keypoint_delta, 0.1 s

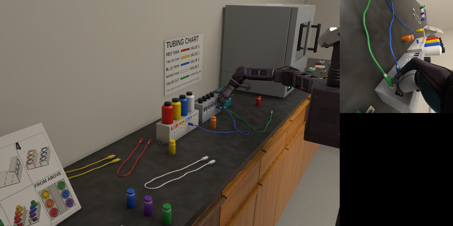R 301 591 1748, -35 85 39, -53 17 -83, 0, tips 18 40 100, 14 44 104, 6 37 53, -8 36 48, -18 34 43. Base. Camera 653, 0 35 94, 100 -1 0

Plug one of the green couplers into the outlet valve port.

R498506503503501500503502500t496497501i501493497m500500503r500500501l500500503 B500500500
